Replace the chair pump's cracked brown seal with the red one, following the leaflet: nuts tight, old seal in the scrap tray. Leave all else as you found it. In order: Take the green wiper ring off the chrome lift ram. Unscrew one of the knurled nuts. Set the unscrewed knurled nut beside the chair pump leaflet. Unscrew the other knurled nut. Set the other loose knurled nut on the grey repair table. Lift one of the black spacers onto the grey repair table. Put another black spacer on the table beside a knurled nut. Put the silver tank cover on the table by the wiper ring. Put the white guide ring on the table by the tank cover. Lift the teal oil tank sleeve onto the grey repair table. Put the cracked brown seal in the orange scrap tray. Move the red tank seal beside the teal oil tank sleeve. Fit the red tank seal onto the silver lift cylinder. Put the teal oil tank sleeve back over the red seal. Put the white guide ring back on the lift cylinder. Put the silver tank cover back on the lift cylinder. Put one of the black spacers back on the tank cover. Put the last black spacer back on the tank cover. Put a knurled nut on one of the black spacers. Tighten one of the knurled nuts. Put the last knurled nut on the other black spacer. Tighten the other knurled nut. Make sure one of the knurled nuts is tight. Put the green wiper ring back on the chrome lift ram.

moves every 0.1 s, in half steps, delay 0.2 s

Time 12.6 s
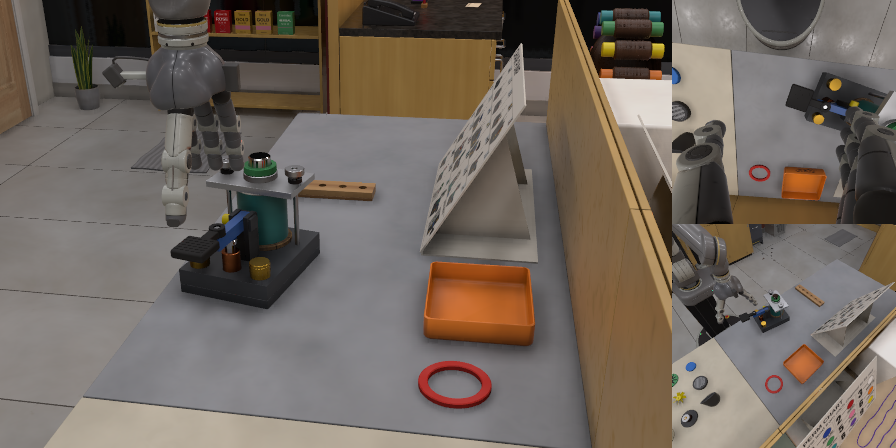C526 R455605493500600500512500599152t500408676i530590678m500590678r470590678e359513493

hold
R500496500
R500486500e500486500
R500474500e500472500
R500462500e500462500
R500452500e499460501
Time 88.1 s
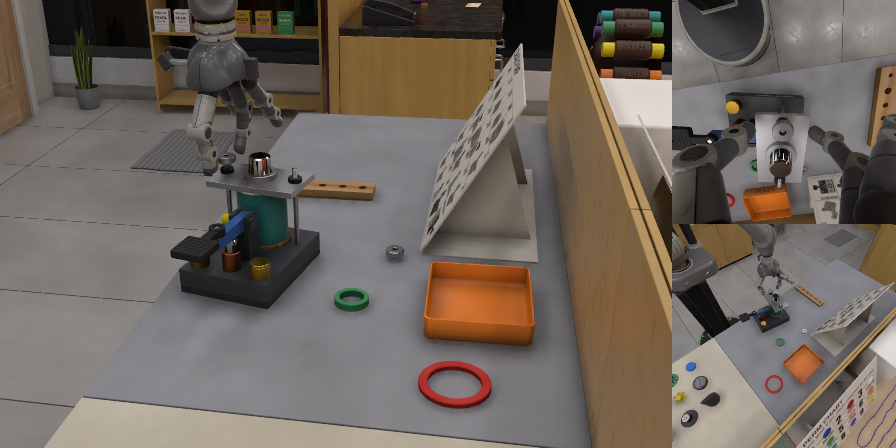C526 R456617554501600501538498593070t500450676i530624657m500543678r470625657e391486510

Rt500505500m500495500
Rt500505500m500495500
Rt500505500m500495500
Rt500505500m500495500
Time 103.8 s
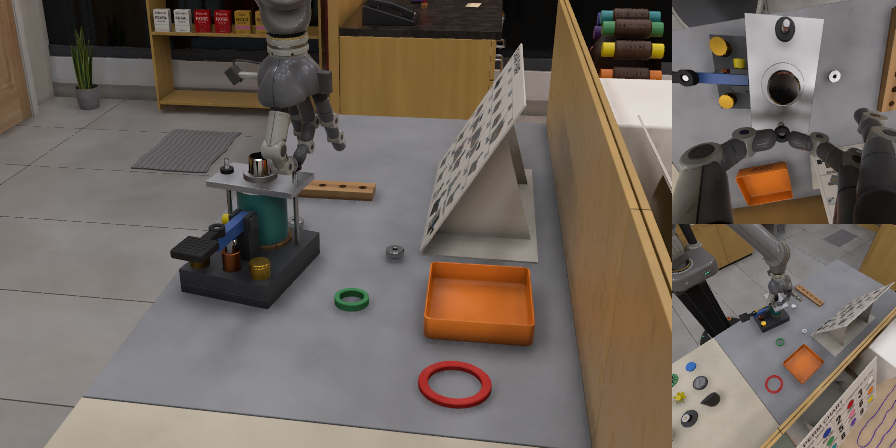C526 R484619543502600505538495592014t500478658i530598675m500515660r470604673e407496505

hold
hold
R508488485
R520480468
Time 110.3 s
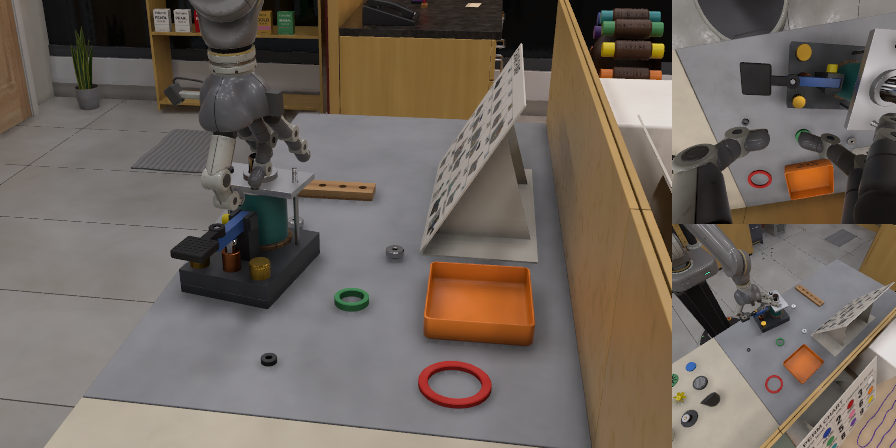C526 R468615509503600505538495592034t500470658i530623659m500528660r470625657e391485489

R474494594
R475498595
R477500594
R477502591
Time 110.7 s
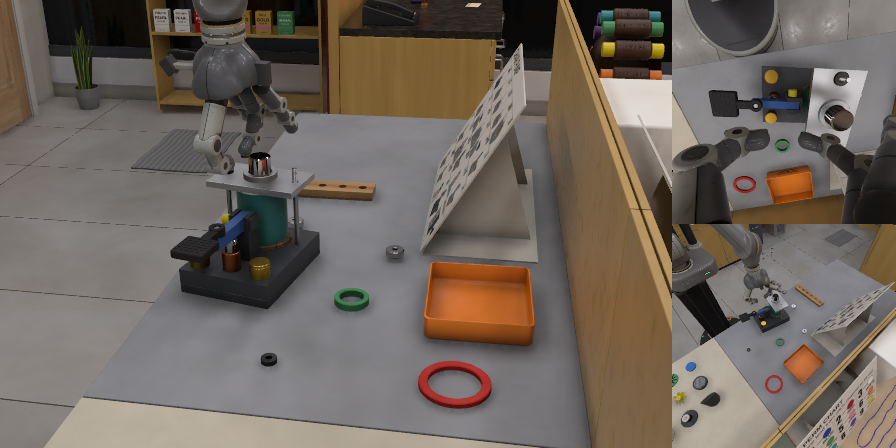C526 R463612529502600504538495592034t500470658i530625657m500528660r470625657e388483496

R477506582
R481512571
R487516552
R493522531
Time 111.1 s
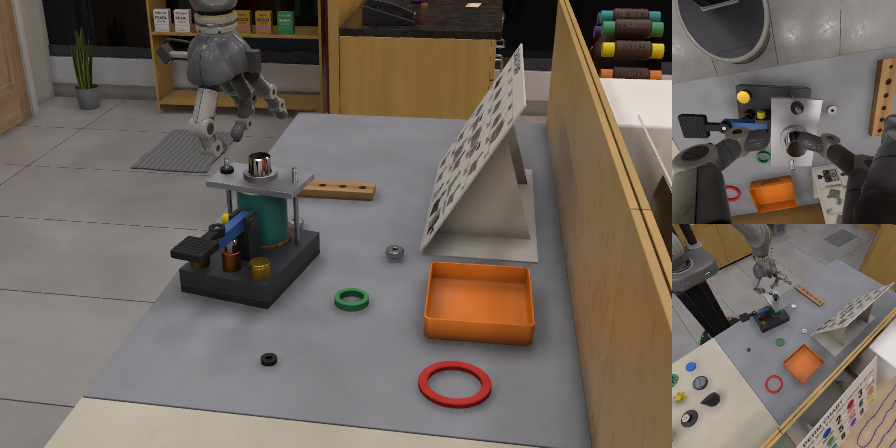C526 R457613548502600504538495592034t500470658i530625657m500528660r470625657e389484503

R496520514
R498510504
hold
R499498499
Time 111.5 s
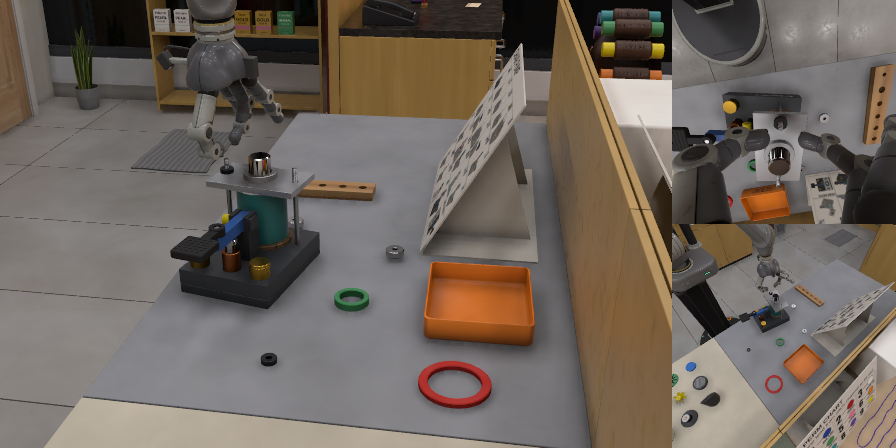C526 R456617555502600504538495592034t500470658i530625657m500528660r470625657e392486507

hold
hold
R499514499
R499530499
R500534497
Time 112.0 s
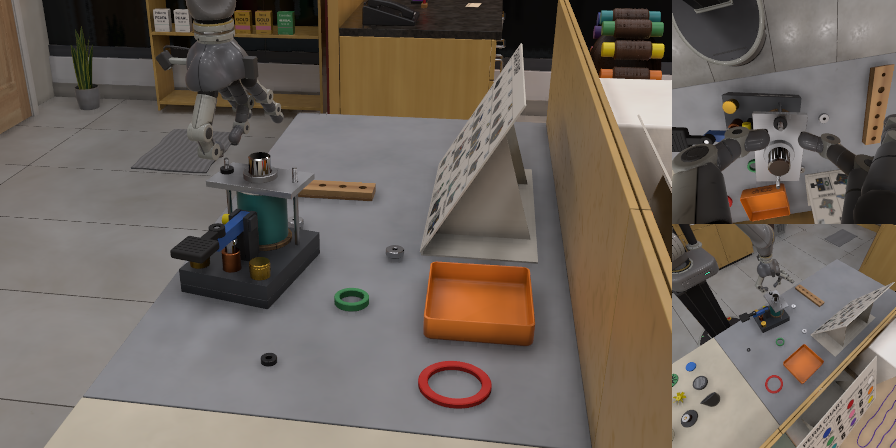C526 R456617555502600505538495592034t500470658i530625657m500528660r470625657e391486507

R499530499
R499522499
R500516500
R500508500
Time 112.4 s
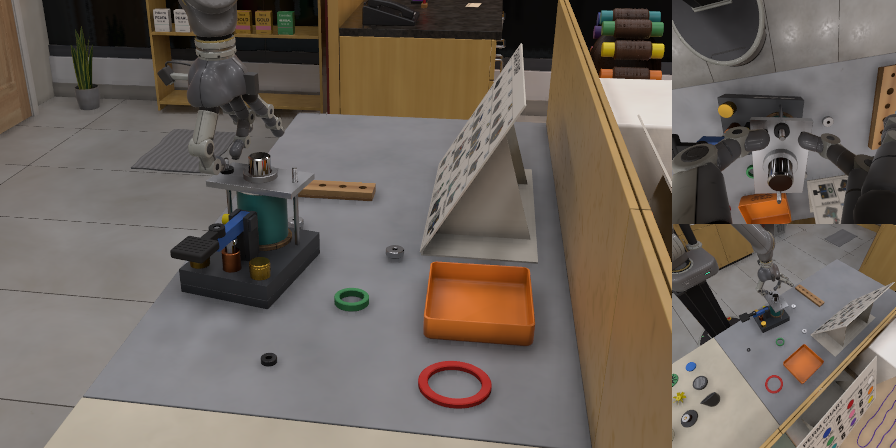C526 R456624554502600505538495592034t500470658i530625657m500528660r470625657e395488508

hold
hold
Rt500504500m500496500
Rt500505500m500495500
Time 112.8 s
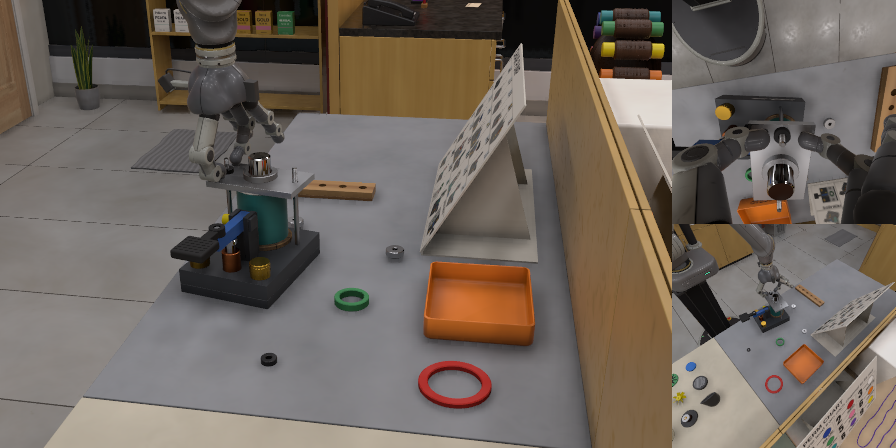C526 R456626554502600505538495592034t500471658i530625657m500528660r470625657e396489508

hold
Rt500503500m500495500
Rt500503500m500495500
Rm500495500
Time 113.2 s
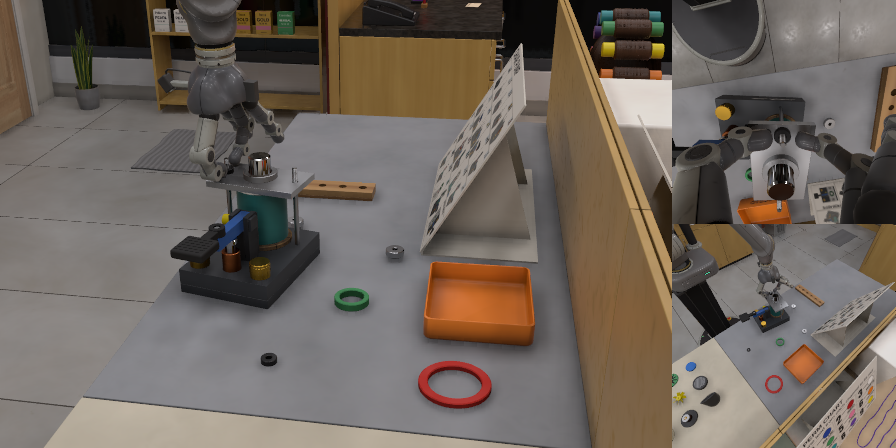C526 R456626554502600505538495592027t500474658i530625657m500524660r470625657e396489508

Rt500503500m500495500
Rt500504500m500495500
Rt500499500m500499500
Rt500501498i500498502m500497498r500498502
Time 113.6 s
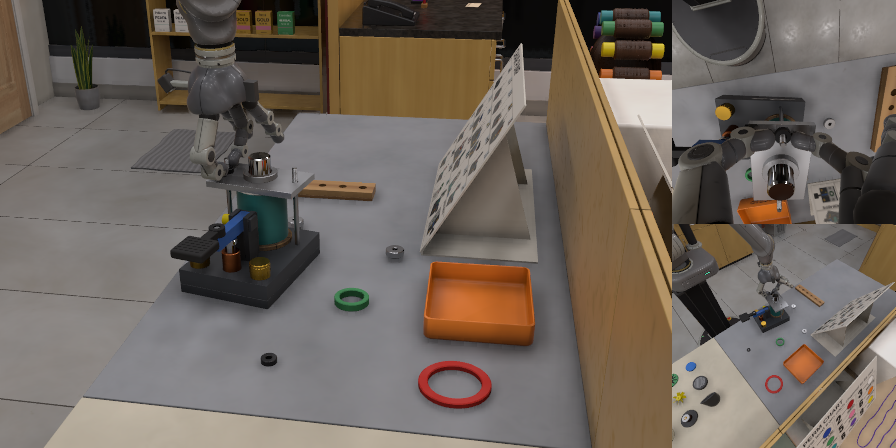C526 R456626554502600505538495592018t500477658i530625657m500518660r470625657e396489508

Rt500502498i500493506m500496497r500494505
Ri500493506r500493506
Rt500503499i500492506m500496499r500492506
Ri500492506r500492506
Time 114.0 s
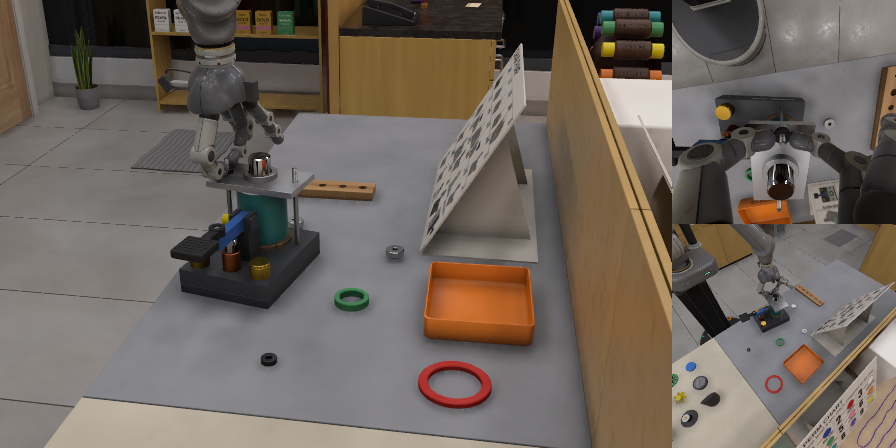C526 R456626554502600505538495592015t500478657i530621660m500516659r470621660e396489508

R500498500i500492506r500492506
R500496500i500493505r500493505
R500494500t500504499i500495503m500495498r500493504
R500490500i500496502m500494498r500494504
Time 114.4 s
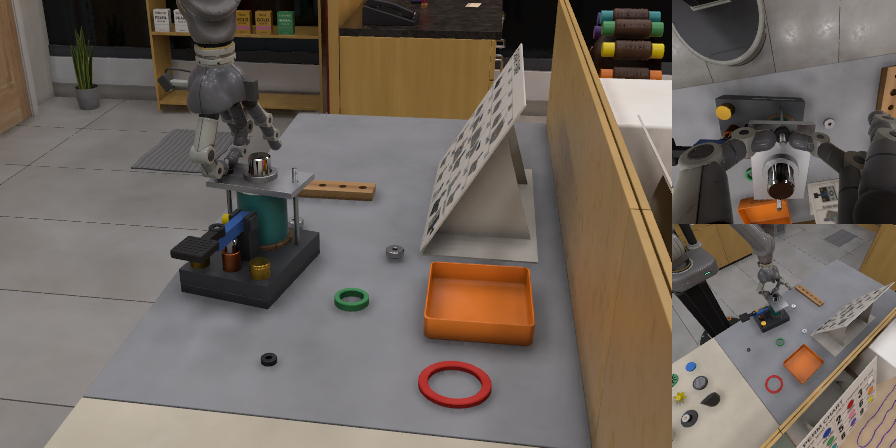C526 R456625554502600505538495592015t500478658i530611667m500516659r470612667e396489508

R500486500t500505498i500494503m500493497r500493504
R500484500i500492504r500492504
R500482500i500492504
R500480500i500493504r500494503
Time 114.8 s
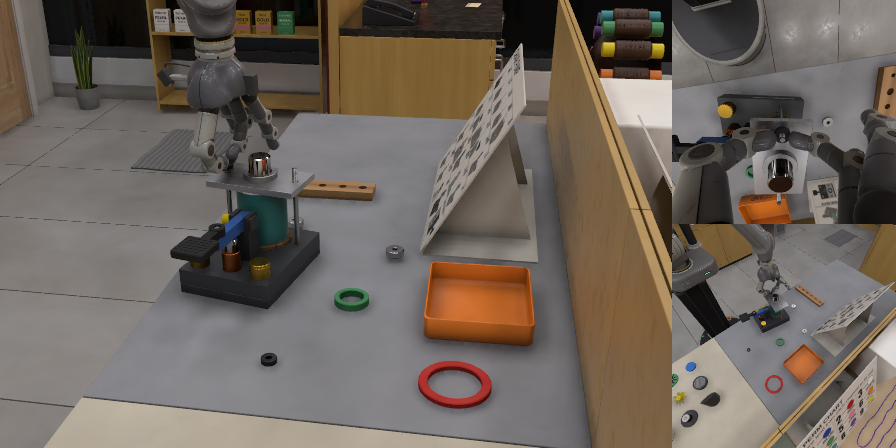C526 R456623554502600505538495592014t500478658i530606671m500516660r470605671e395488508

R500480500
R500484500
Ri500498501r500498501
hold
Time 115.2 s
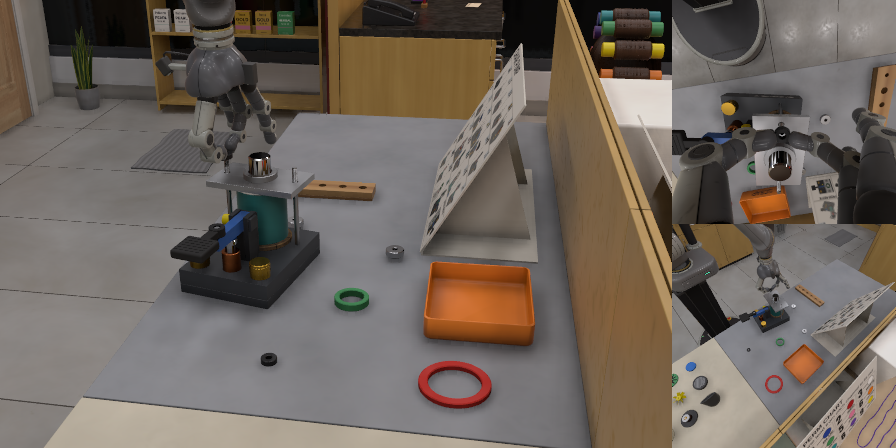C526 R456619554502600505538495592014t500478658i530597676m500516660r470596675e392486507

hold
R504484510500508500500
R507470526500518500500
R511476552500526500500
R517492573500530500500
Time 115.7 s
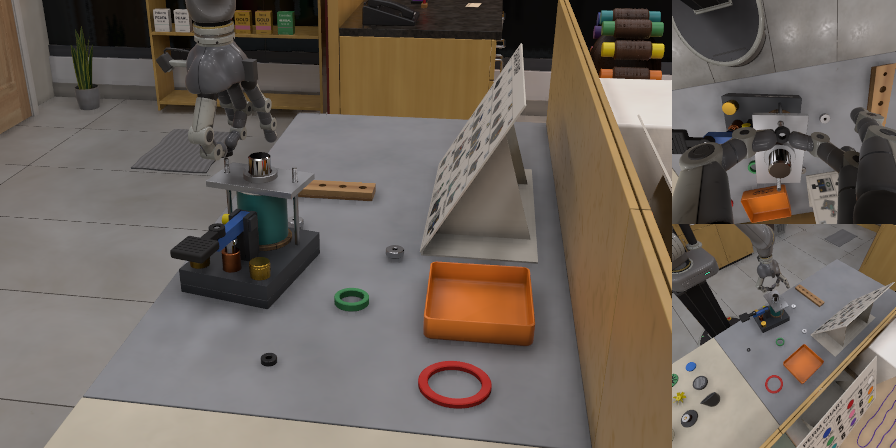C526 R456618555502600505539495592014t500478658i530596676m500516660r470595676e392486507

R521518578500532500500
R519540572500534500500
R514560557500534500500
R510572544501534499500
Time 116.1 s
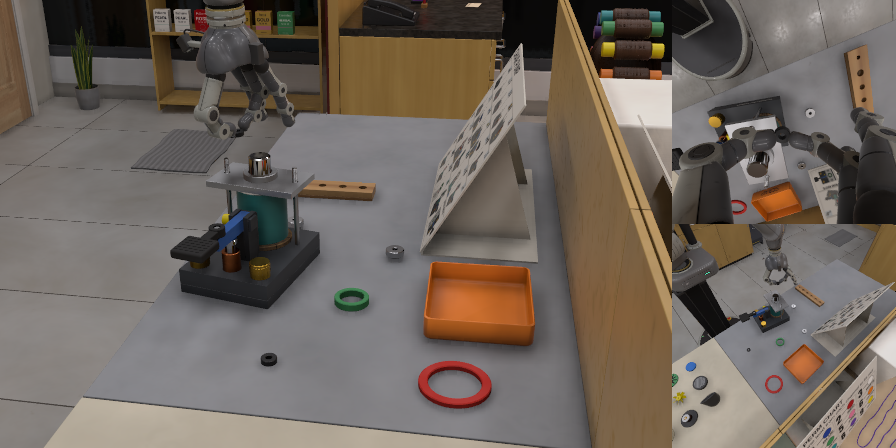C526 R459614567503600504557495582014t500478658i530596676m500516660r470595676e395490515

R508580533501534499500
R507582529501534499500
R506584527501532499500
R506582524500532497500
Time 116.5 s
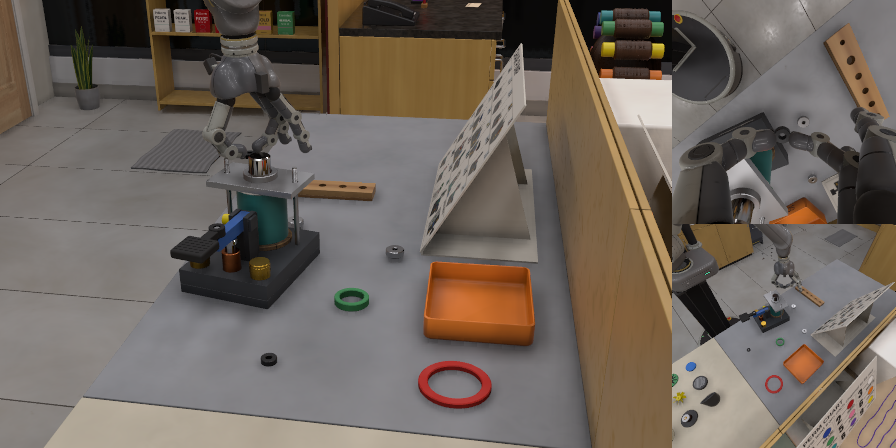C526 R462630580503600503579496561014t500478658i530596676m500516660r470595676e402500527

R505572520500528497500
R503560516501524499500
R504546510501518499500
R501532504501512499500
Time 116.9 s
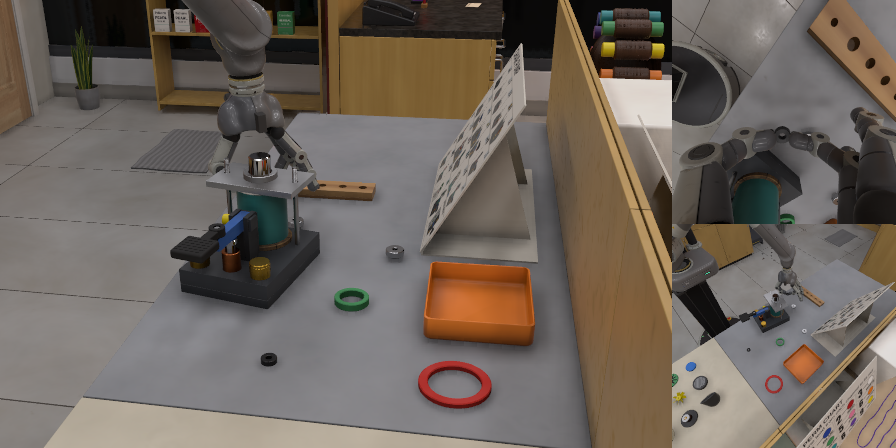C526 R464648586504600501591496541014t500478658i530596676m500516660r470595676e407511537

R501516501501506499500
R500504500501502499500
hold
hold
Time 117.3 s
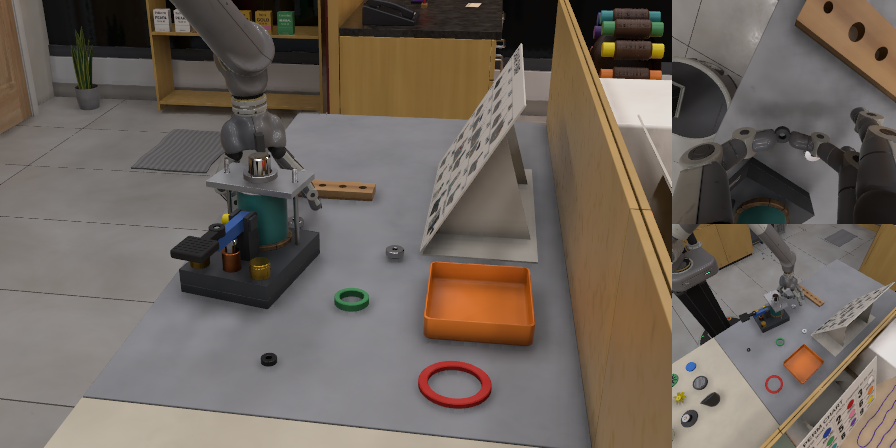C526 R464656587504600501595496531014t500478658i530596676m500516660r470595676e409516541

hold
R499512499
R497524497
R499528499
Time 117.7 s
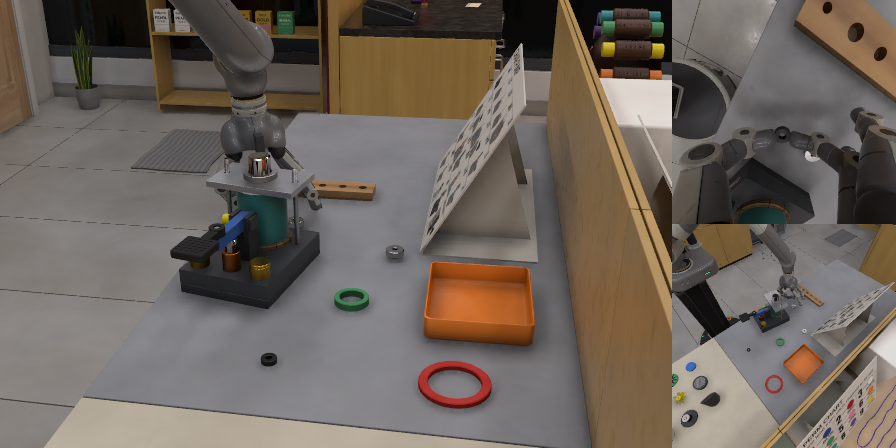C526 R464656588505600502595495531014t500478658i530596676m500516660r470595676e409516541

R500524500
R500518500
R499512499
R499512499
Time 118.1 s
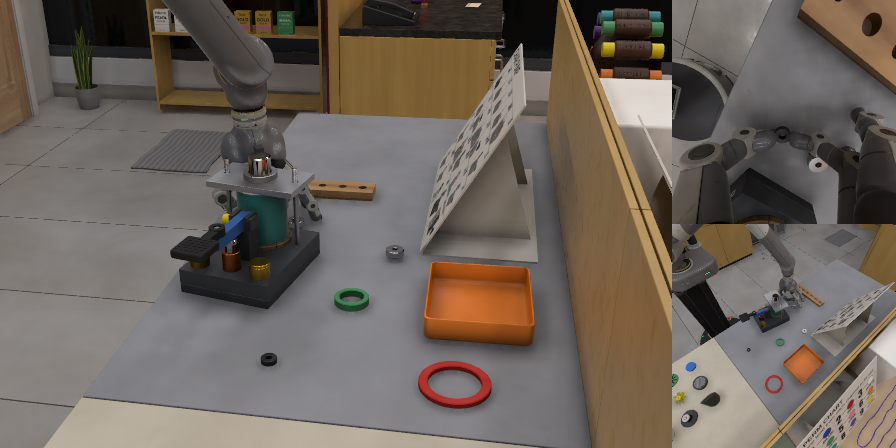C526 R464661587505600502595494531014t500478658i530596676m500516660r470595676e411519542

hold
hold
Rt500504498m500494497
Rt500501499m500498499
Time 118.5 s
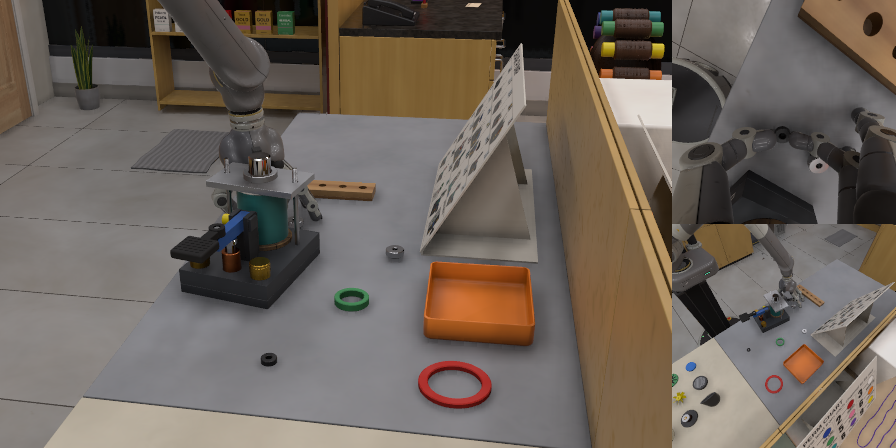C526 R464662587507600503595492530014t500478658i530596676m500516660r470596676e410518543

Rt500499500i500500501m500501500r500500501
Rt500498500i500500501m500502500r500500501
Rt500496500i500499500m500504500r500499500
Rt500495500i500502499m500505500
Rt500493500i500514492m500510500r500511494
Rt500495500i500515491m500508500r500523486
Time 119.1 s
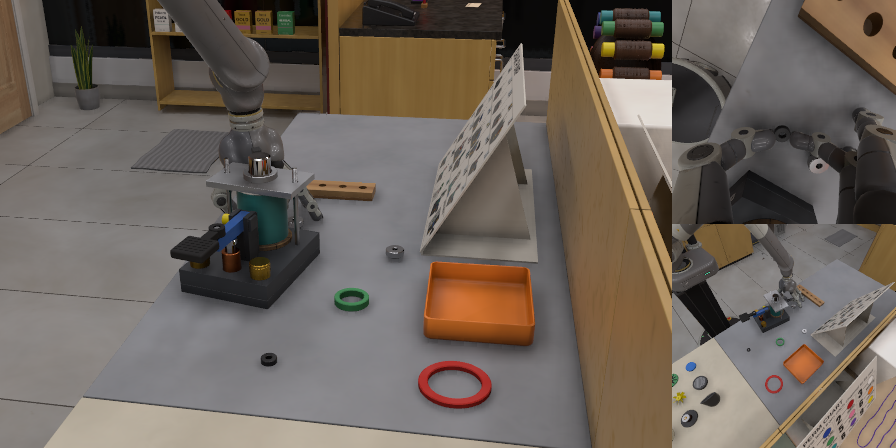C526 R464662587507600503595492530017t500477658i530598676m500517660r470597676e410518543

R500506497498500504500i500523483r500523485
Ri500516488r500516488
hold
hold
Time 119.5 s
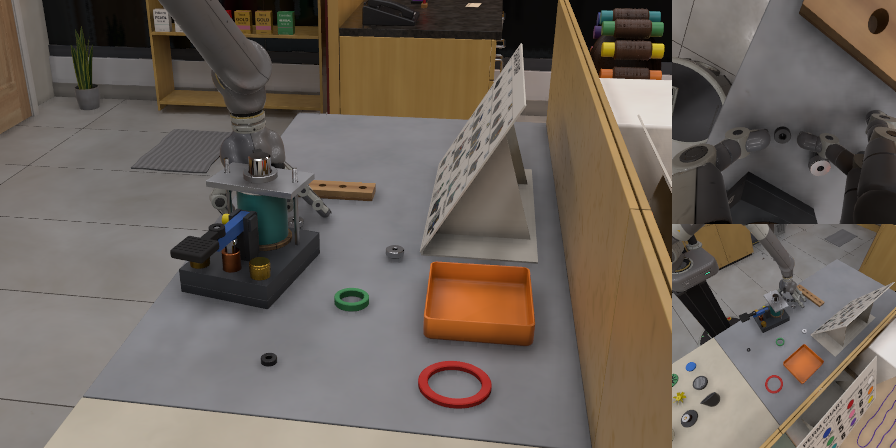C526 R464663587506600502595494531033t500471658i530614666m500527660r470617663e411519543

R500496500i500501499
R500484500
R500470500i500502498
R500460500
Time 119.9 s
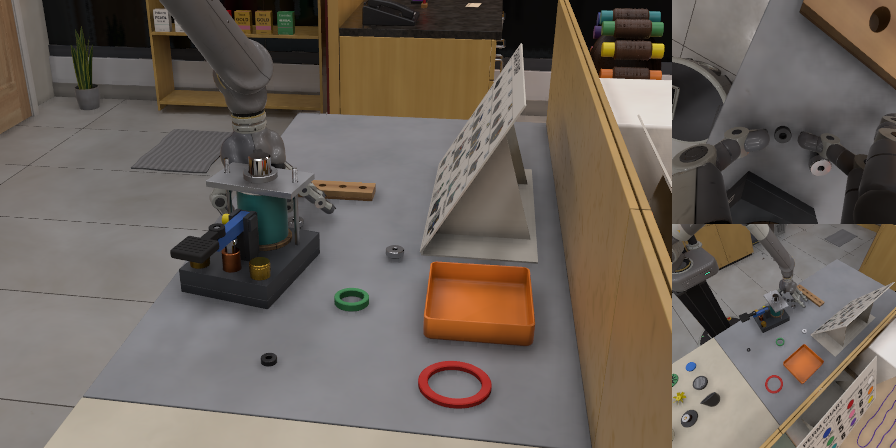C526 R464663587505600502595495531034t500470658i530623659m500527660r470623659e411519543

R500458500
R499474499i500503497
hold
hold
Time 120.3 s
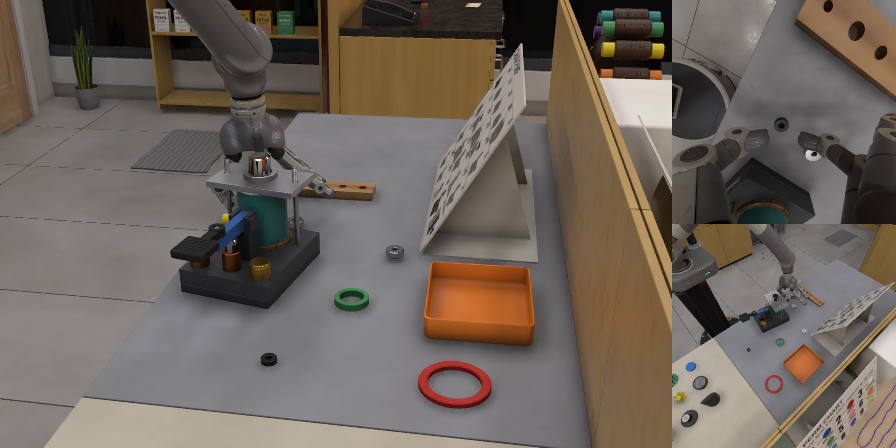C526 R464655587505600502595494531034t500470658i530622659m500527660r470623659e409514541

hold
R494482487500490500500t500496500m500504500
R487460471499480501500t500491504m500513508
R481444458499474501500t500486514m500520518
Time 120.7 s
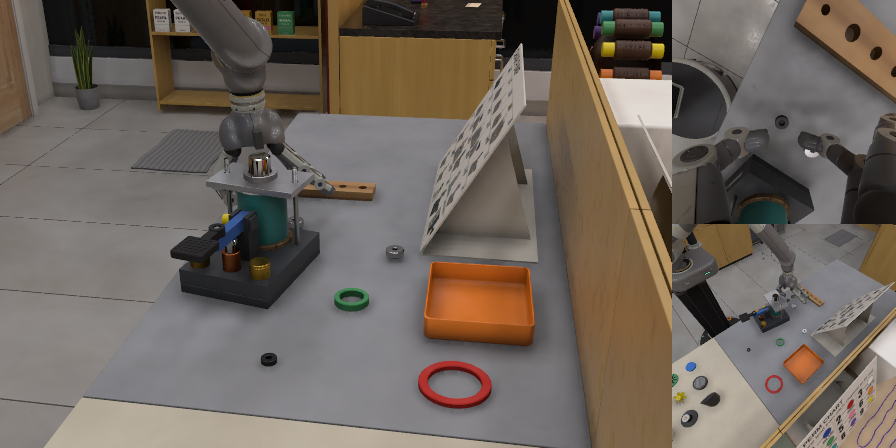C526 R464654587505600502595495531034t500470658i530622659m500527660r470623659e408514540

R477438451499470501500t500476517m500520514
R476434449500468503500t500473512m500525508
R477432448500466503500t500477505m500519502
R479432447497466503500m500513501
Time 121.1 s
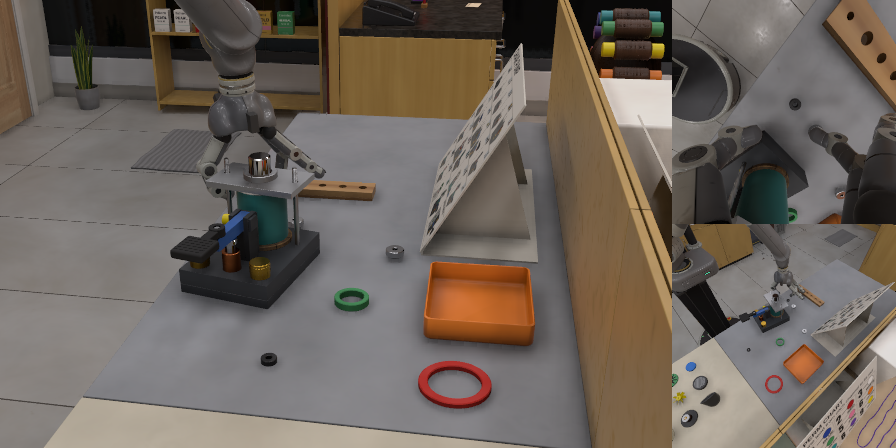C526 R460643579505600502587495548069t500455670i530622659m500548676r470623659e404503531

R479434447497468503500t500494500
R486436445497468503500t500498500
R500438443497466503500
R524450443498466504500
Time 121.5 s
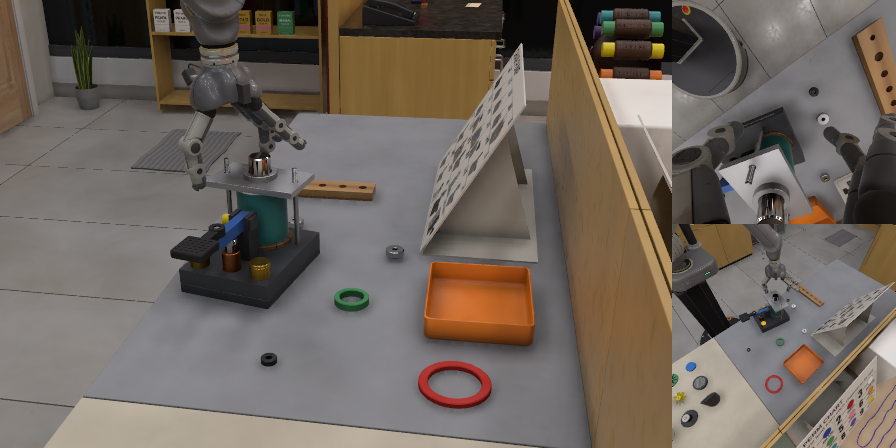C526 R455628567503600503572496569111t500432676i530622659m500566678r470623659e397492518

R544466447498468504500
R556482458499474501500
R554494467499478501500
R544498477499482501500
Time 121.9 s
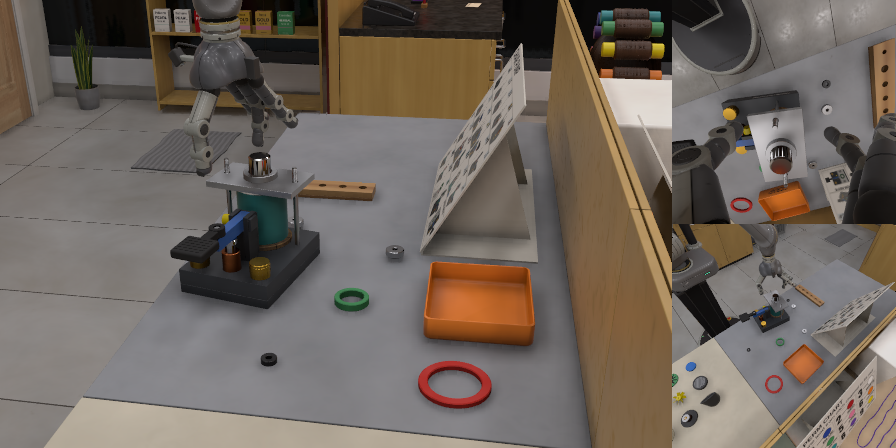C526 R458617556502600502554497584111t500432676i530622659m500566678r470623659e393487509

R530500486499488501500
R515500492499494499500
R504500499
R500498500500500500500
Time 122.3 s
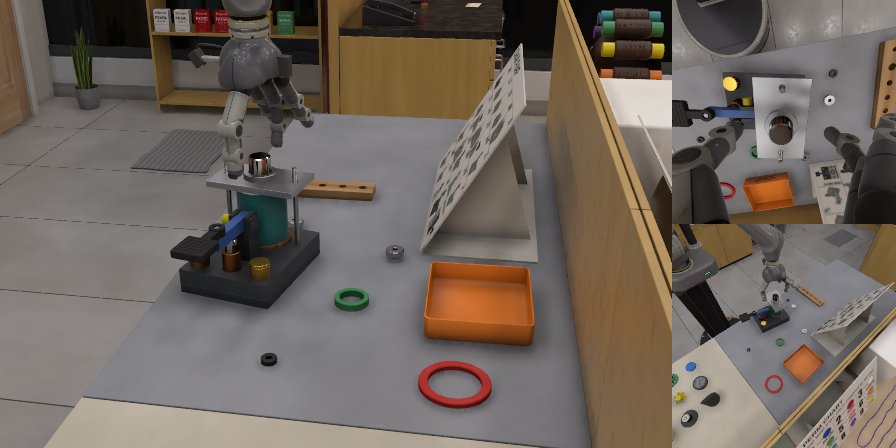C526 R469616549500600502539499592111t500432676i530622659m500566678r470623659e399491506

hold
hold
hold
R500518500
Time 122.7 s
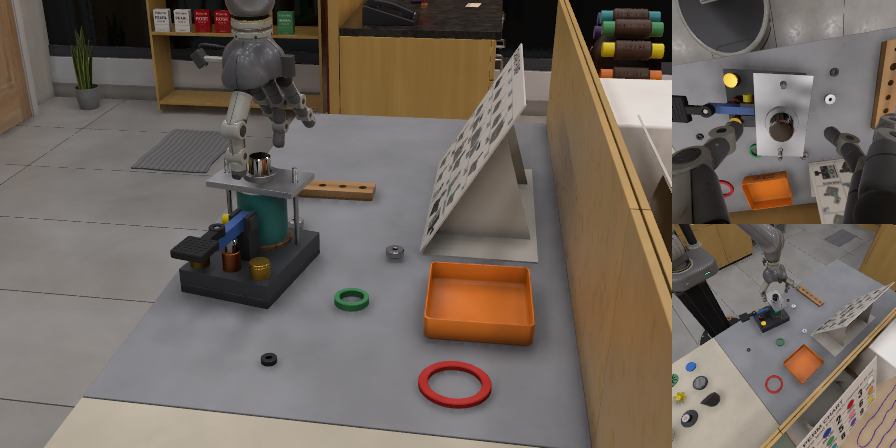C526 R470615549500600501538499593111t500432676i530622659m500566678r470623659e399491506

R500536500
R500542500
R500536500
R499526499
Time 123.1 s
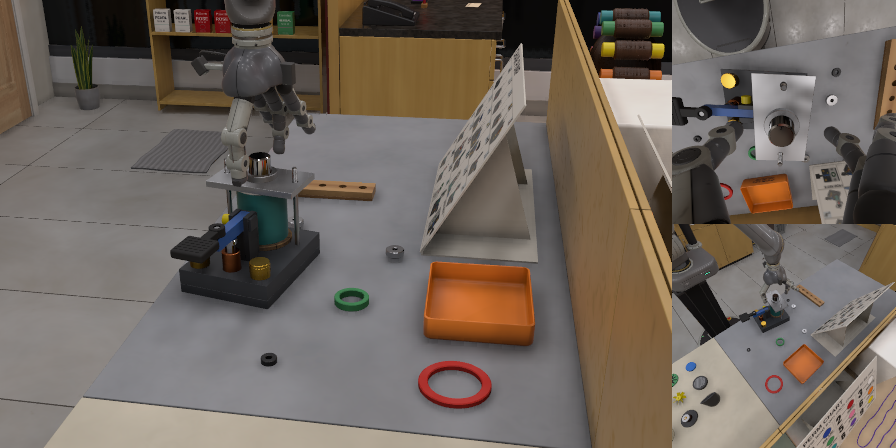C526 R470618549500600501538499593111t500432676i530622659m500566678r470623659e401492506

R499518499
R500510500
R500502500
hold
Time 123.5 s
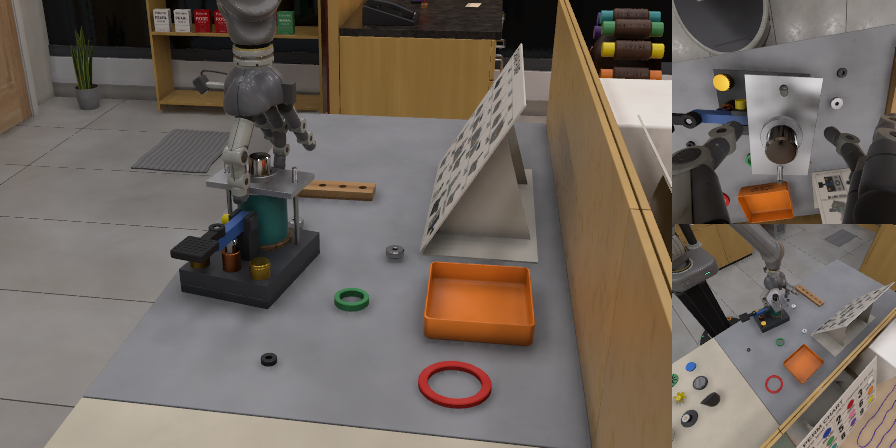C526 R469626549500600501538499593111t500432676i530622659m500566678r470623659e404495507

hold
Rt500505500i500502498m500496500
Rt500513500m500488500
Rm500488500
Ri500503497m500488500
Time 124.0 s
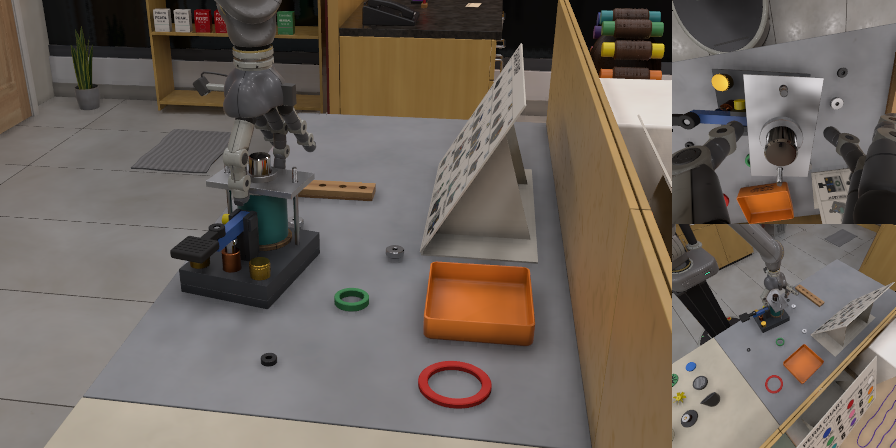C526 R470626549500600501538499593107t500434676i530622660m500564678r470623659e404495507

Rt500497500m500495500
Rt500491500m500495500
Rt500501500m500492500
Rt500517499i500500499m500474496r500499501
Rt500530497i500497503m500459490r500495504
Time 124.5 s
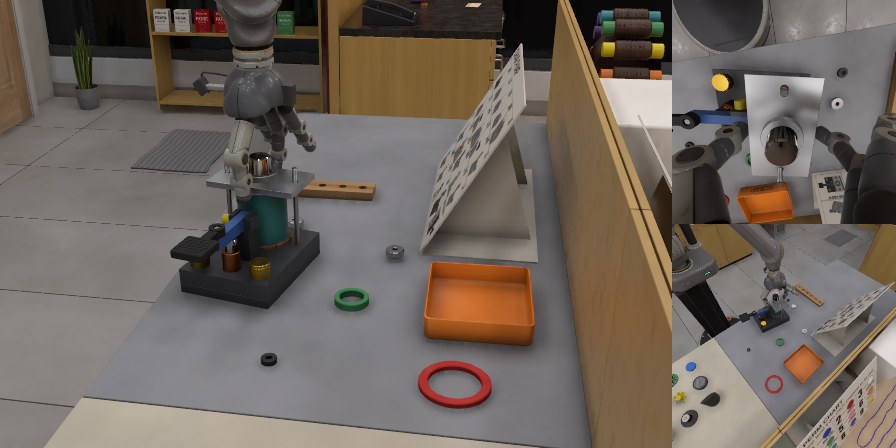C526 R469626549500600501538499593089t500440676i530621660m500552678r470623659e404495507

Rt500530496i500494505m500456487r500491507
R501496499t500533495i500494505m500453485r500492507
R500484500i500493505r500492506
R500468500i500494504r500492505
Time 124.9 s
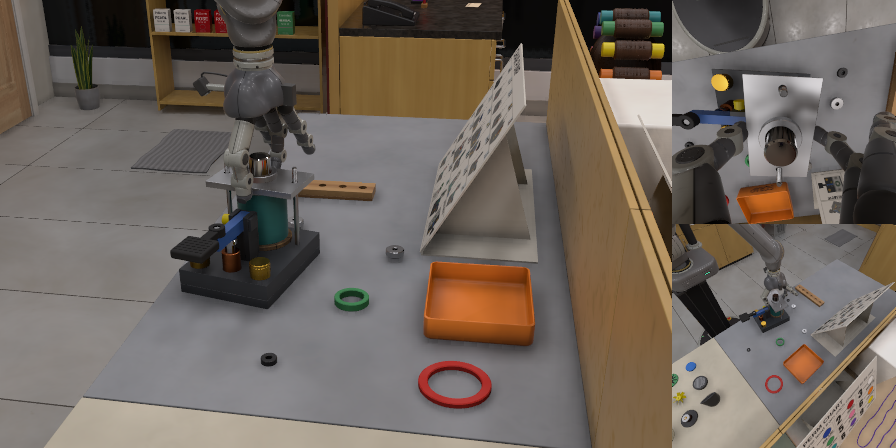C526 R470626549500600501538499593081t500442676i530617664m500547678r470617663e404495507

R500444500i500496503r500495503
R503428494i500495503
R524436473
R546456450500500500500i500498501r500505497
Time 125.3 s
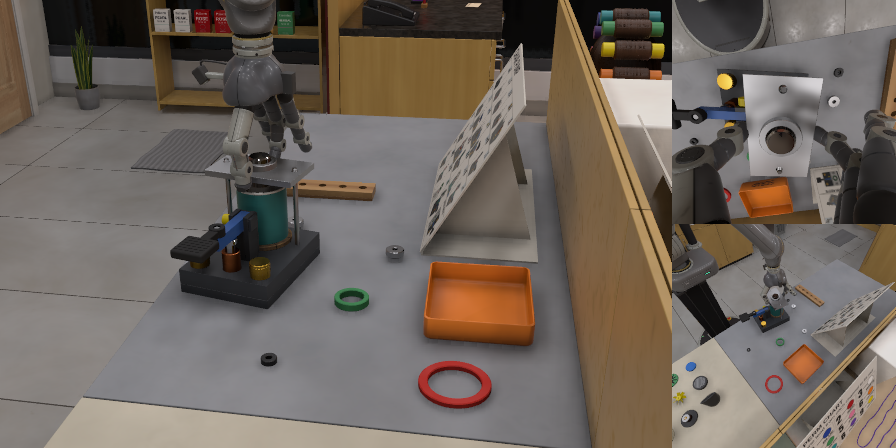C526 R470620549500600501538498593081t500443676i530609669m500547678r470604673e401492506

R563480435i500497501
R569494430
R569502427i500496502
R567512428i500494503
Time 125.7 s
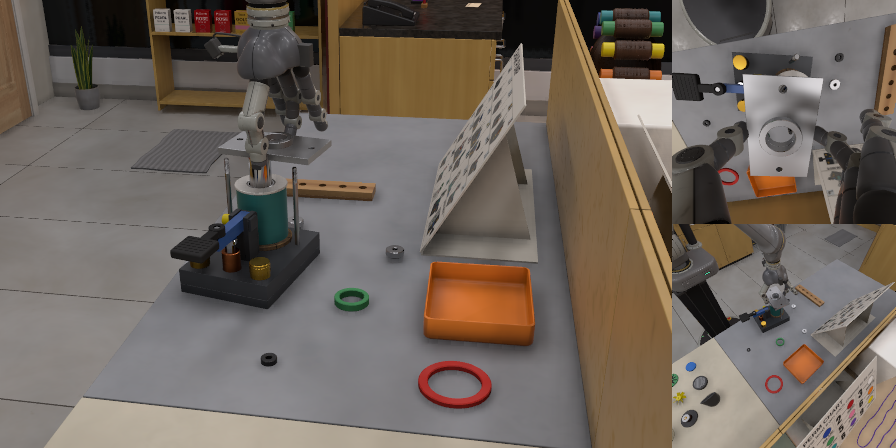C526 R479610540501600502538498593081t500443676i530605672m500547678r470605672e401491502

R561534437
R552556447
R539576460i500497501
R529586469
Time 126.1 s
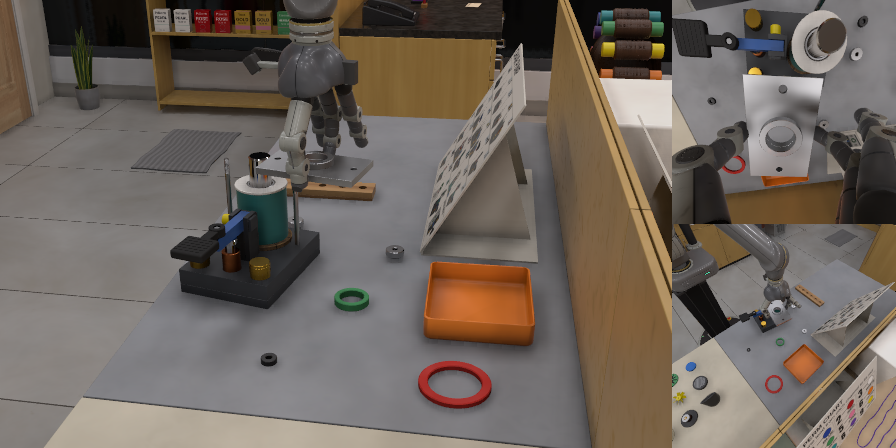C526 R494614524500600502538498593081t500443676i530598675m500547678r470608671e410499496

R521590476
R519588480
R515578484
R513566488
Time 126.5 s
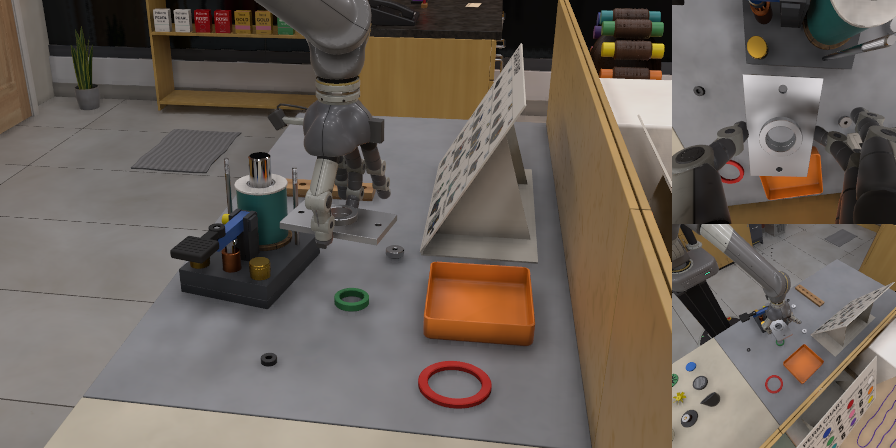C526 R501632516500600502538499593081t500443676i530595676m500547678r470608671e420510494

R509548492
R503534494
R500516497
hold
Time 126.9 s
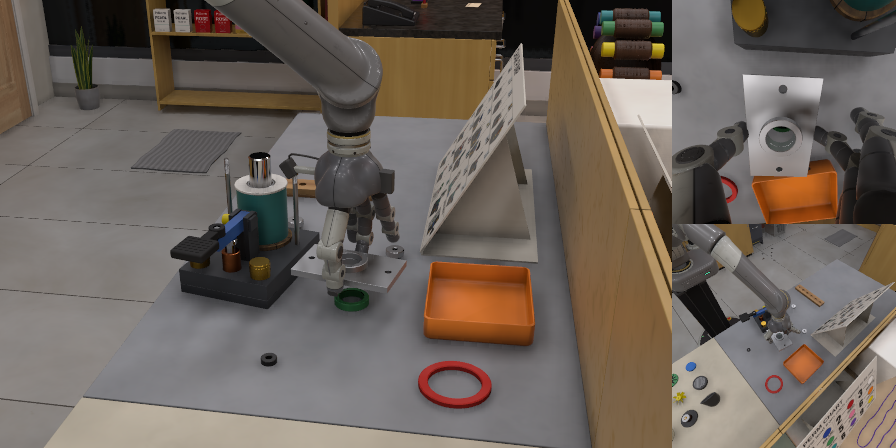C526 R504648513500600502538499593081t500443676i530595676m500547678r470608671e427520493

hold
hold
hold
R500510503
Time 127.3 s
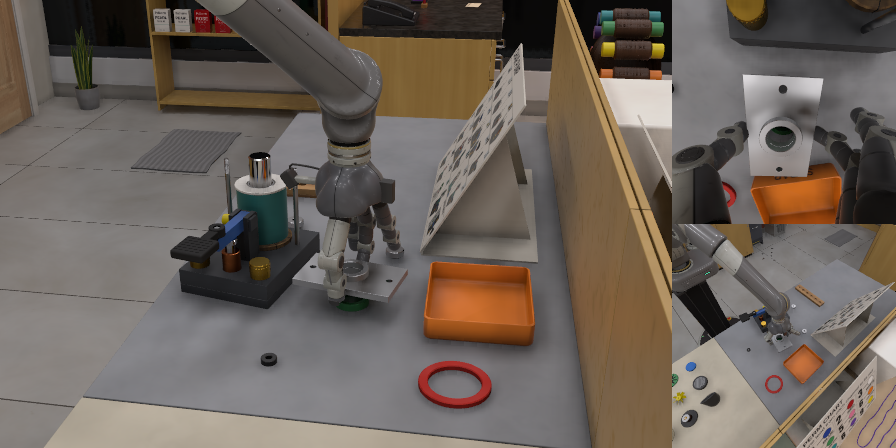C526 R504650513501600502538498593081t500443676i530595676m500547678r470608671e428521493

R500524503
R499528501
R500522500
R500516500
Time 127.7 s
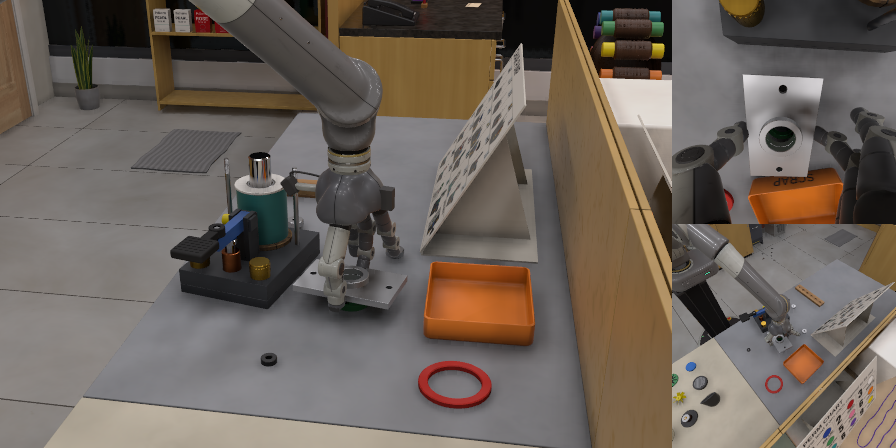C526 R504654513500600501538498593081t500443676i530595676m500547678r470608671e429523493

R499512501
hold
hold
R500500500t500524498i500499500m500464491
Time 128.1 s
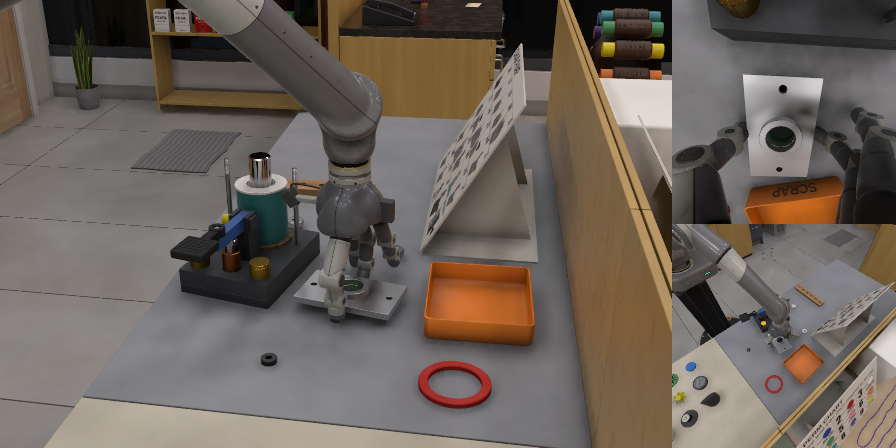C526 R505658513501600502538498593081t500443676i530595676m500547678r470608671e430526493

Rt500508500i500499500m500487499
Rt500499500i500501500m500501500
Rt500498500i500501500m500502500
Rt500497500m500503500
Rt500496500m500503500
Rt500488500i500514492m500516500r500508494
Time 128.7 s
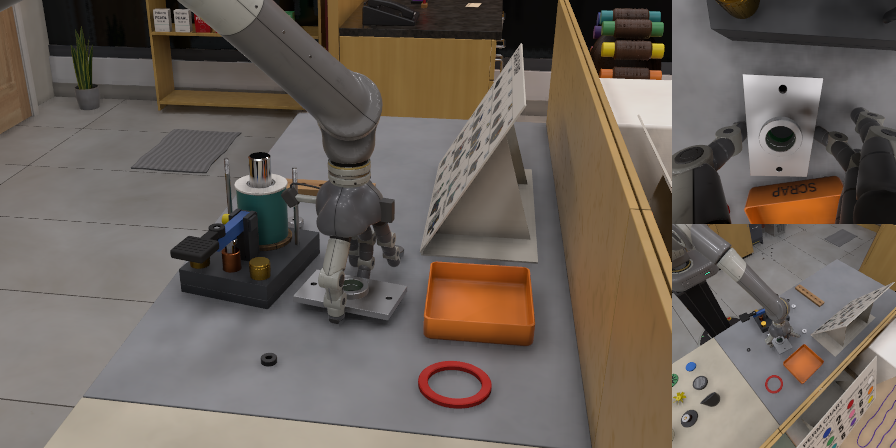C526 R504658513501600502538498593086t500440676i530596676m500549678r470608671e430526493

Ri500519489m500516500r500507495
Rt500494500i500520488r500513490
Rt500499500i500516489
R500498500t500502500i500510492r500505495
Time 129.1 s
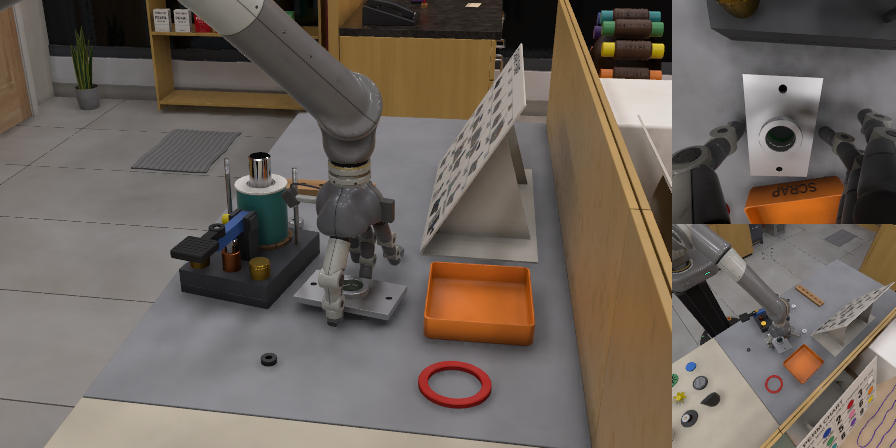C526 R505658513501600502538498593107t500432676i530607670m500562678r470611668e430526493

R500484500i500506495r500505495
R500468500r500505496
R499456499i500504497r500505496
R497454500i500502498
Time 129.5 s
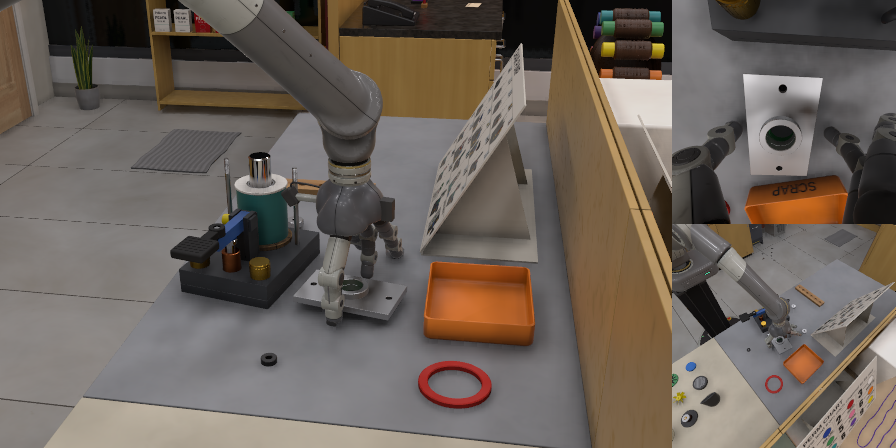C526 R505657514501600502538498593112t500431676i530622660m500566678r470620661e430525493

R500470500
hold
hold
hold
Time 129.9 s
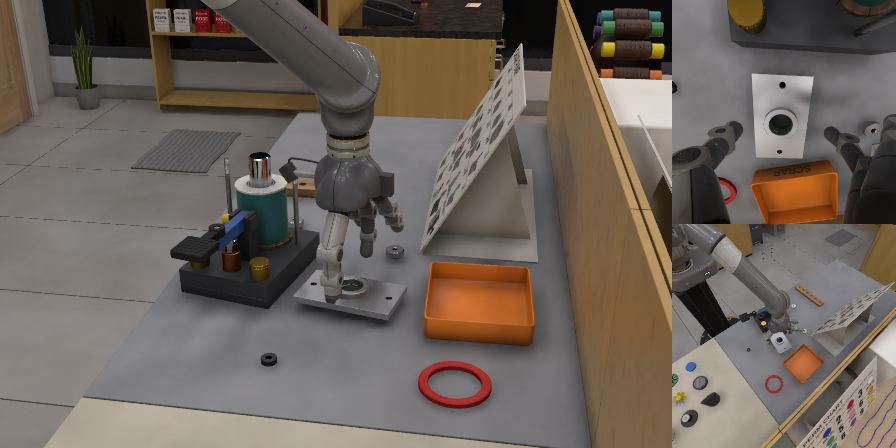C526 R504648514501600502538498593112t500431676i530624657m500566678r470625657e427520493

R485486513t500504500m500496500
R469472531t500503500i500499501m500495500r500499501
R455458546t500503500i500500499m500497500r500500499
R446452554t500502500i500499501m500495500r500499501
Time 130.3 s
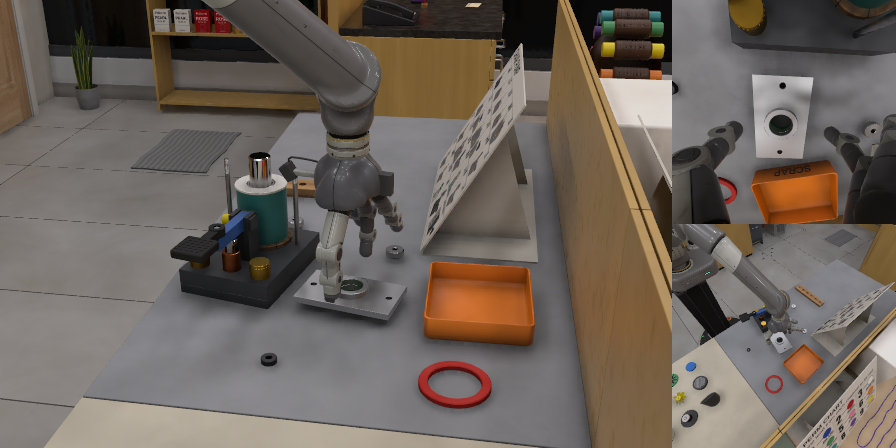C526 R503647514501600502538498593110t500432676i530625657m500566678r470625657e426519493

R443450557t500506501i500495504m500490501r500495504
R445450558t500501500i500501500m500501500r500501500
R445450558
R445450558
